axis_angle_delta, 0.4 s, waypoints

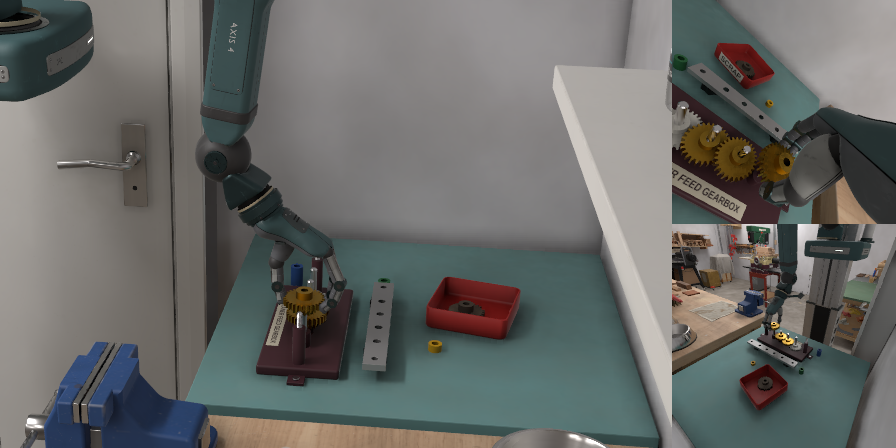R 489 -30 91, 0 0 -100, 99 -10 0, 47, tips 15 15 124, 21 78 126, 4 77 125. Camera 639 -1455 775, -7 93 -37, 100 9 3

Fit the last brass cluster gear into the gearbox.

position: 0.0 0.0 -1.3; rotation: -0.75 -0.16 -0.64 0.1; gripper: 3.2; thumb: 0.1 1.6 -0.3; index: -0.1 -1.1 -0.1; middle: 0.1 -0.5 -0.1
